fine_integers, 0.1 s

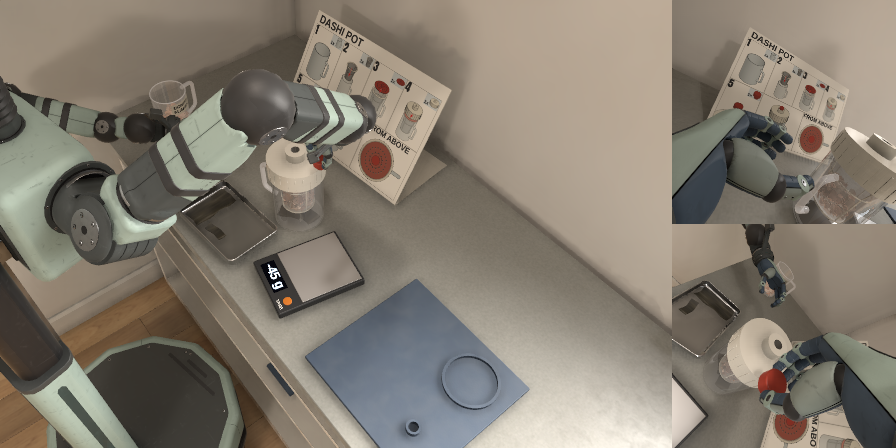R 485 -240 264, 0 0 -100, 29 96 0, 22, tips 13 23 104, 18 58 105, 3 58 105, -10 53 102. L 478 27 160, 14 -98 -17, -99 -14 0, 40, tips 13 -13 105, 18 -65 105, 4 -66 105, -10 -66 102. Base. Camera -142 -815 1130, 47 40 -78, 65 -76 0
48549,-24032,26371,4604,31045,-71,2210,1282,2321,10413,1808,5827,10528,323,5755,10498,-1034,5300,10226,47753,2709,16029,14478,-12558,12244,3989,1262,-1304,10469,1822,-6539,10517,387,-6568,10515,-1036,-6586,10230,0,0,0

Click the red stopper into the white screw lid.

50682,-18499,26699,3649,31124,31,760,1375,3841,9944,1750,4847,10297,352,5174,10300,-1034,5318,10232,47761,2746,16009,14475,-12550,12261,3989,1274,-1312,10471,1819,-6551,10517,360,-6621,10548,-1040,-6579,10234,-3,2,0
